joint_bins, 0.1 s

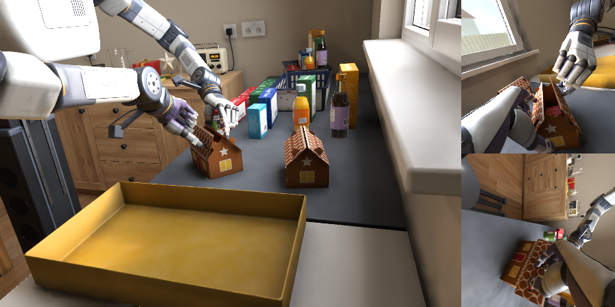R joints 55 41 -97 119 45 -30 -48, 391 11 94, 58 28 -76, -52 85 -8, 11, tips 15 29 124, 15 66 126, 6 43 74, -10 40 66, -22 39 59. L joints 25 59 -68 111 85 -8 -16, 414 106 71, 3 -52 -85, -73 58 -38, 59, tips 15 4 124, 15 -97 125, 6 -44 74, -10 -40 66, -22 -39 60. Torso joints 751. Base. Camera 677 -716 369, -25 89 -38, 97 23 -9

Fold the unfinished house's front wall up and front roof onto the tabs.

128 127 128 127 129 128 128 28 128 128 128 128 128 128 128 128 128 128 128 128 128 128 128 128 128 128 128 130 128 126 156 128 128 128 128 128 128 128 128 128 128 128 128 128 128 128 128 128 128 128
